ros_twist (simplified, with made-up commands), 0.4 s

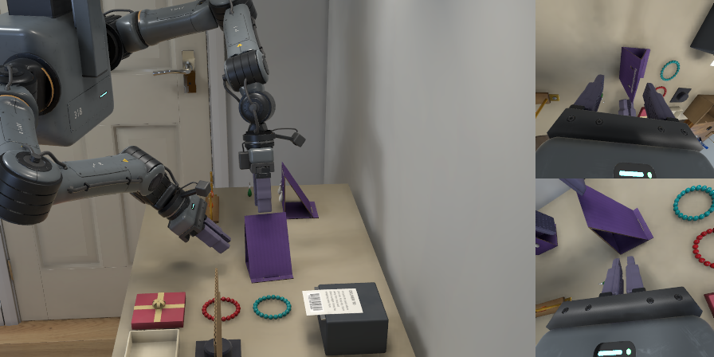R 433 -163 62, 66 22 -72, 14 -97 -17, 12. L 508 -93 129, 10 -26 -96, 30 -91 28, 70. Base. Camera 793 -1386 798, -19 89 -42, 98 20 -1

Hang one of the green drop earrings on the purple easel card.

right_twist: {linear: {x: -0.035, y: 0.012, z: 0.041}, angular: {x: 0.23, y: 0.49, z: -0.69}}
right_gripper: {position: 0.014}
left_twist: {linear: {x: -0.039, y: 0.113, z: 0.015}, angular: {x: -0.01, y: -0.18, z: -0.48}}
left_gripper: {position: 0.030}
cmd_vel: {linear: {x: 0.000, y: 0.000}, angular: {z: 0.000}}
